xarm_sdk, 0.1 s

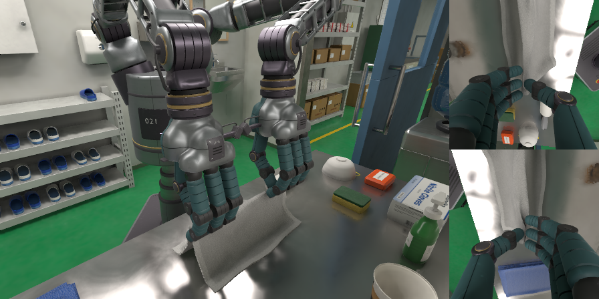R 760 298 122, 8 7 -99, 72 69 10, 3, tips 0 -15 229, 37 15 233, 0 16 234, -37 14 233. L 591 473 122, 8 6 -99, -72 -68 -10, 3, tips 0 15 229, 37 -16 233, 0 -17 233, -37 -16 233. Camera 1198 378 493, -91 -7 -42, -8 100 1
right.set_servo_cartesian([760.0, 297.6, 121.7, 174.0, 0.0, 133.9])
right.set_gripper_position(13)
right.move_thumb(0.0, -14.8, 229.0)
right.move_index(36.8, 14.6, 232.9)
right.move_middle(0.0, 16.5, 233.5)
right.move_ring(-36.8, 13.8, 233.3)
left.set_servo_cartesian([590.9, 472.8, 122.3, -174.3, -0.6, -46.6])
left.set_gripper_position(14)
left.move_thumb(0.0, 14.5, 228.9)
left.move_index(36.8, -16.3, 232.8)
left.move_middle(0.0, -17.1, 233.2)
left.move_ring(-36.8, -16.1, 232.8)

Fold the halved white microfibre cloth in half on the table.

right.set_servo_cartesian([793.7, 320.4, 169.4, 166.1, 0.1, 133.9])
right.set_gripper_position(0)
right.move_thumb(0.0, -13.7, 228.3)
right.move_index(36.9, 14.7, 232.8)
right.move_middle(0.0, 14.4, 233.5)
right.move_ring(-36.9, 13.6, 233.4)
left.set_servo_cartesian([626.5, 495.5, 169.8, -166.7, -0.1, -46.7])
left.set_gripper_position(5)
left.move_thumb(0.0, 13.6, 228.4)
left.move_index(36.9, -16.1, 232.8)
left.move_middle(0.0, -15.6, 232.8)
left.move_ring(-36.9, -15.6, 232.8)
